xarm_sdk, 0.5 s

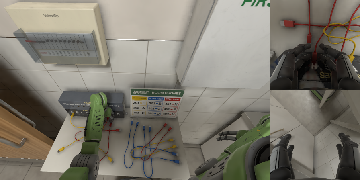R 242 -561 981, 0 0 -100, 77 64 0, 126, tips 18 -74 147, 18 74 147, -18 74 147, -18 -74 147. L 533 144 887, 9 -1 -100, 9 100 0, 21, tips 18 19 147, 18 -18 146, -18 -19 147, -18 19 147. Base. Camera 111 -10 1653, 66 -7 -75, -11 -99 0
right.set_servo_cartesian([242.4, -561.5, 980.5, 179.8, 0.0, 129.8])
right.set_gripper_position(850)
right.move_thumb(18.4, -73.8, 146.7)
right.move_index(18.4, 73.7, 146.7)
right.move_middle(-18.4, 73.7, 146.7)
right.move_ring(-18.4, -73.7, 146.7)
left.set_servo_cartesian([533.0, 144.3, 886.7, -179.9, 5.1, 174.8])
left.set_gripper_position(140)
left.move_thumb(18.0, 18.8, 147.1)
left.move_index(18.4, -17.9, 146.5)
left.move_middle(-18.4, -19.2, 146.5)
left.move_ring(-18.4, 18.9, 146.6)
base.move(0.0, 0.0, 0.0)

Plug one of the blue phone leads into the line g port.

right.set_servo_cartesian([242.3, -561.7, 980.4, 179.8, 0.0, 129.8])
left.set_servo_cartesian([489.8, 130.8, 904.1, -180.0, 3.7, 173.5])
left.set_gripper_position(142)
left.move_thumb(18.1, 18.4, 147.2)
left.move_index(18.4, -18.4, 146.6)
left.move_middle(-18.4, -18.4, 146.7)
left.move_ring(-18.4, 18.4, 146.4)
base.move(0.1, 0.0, 0.0)
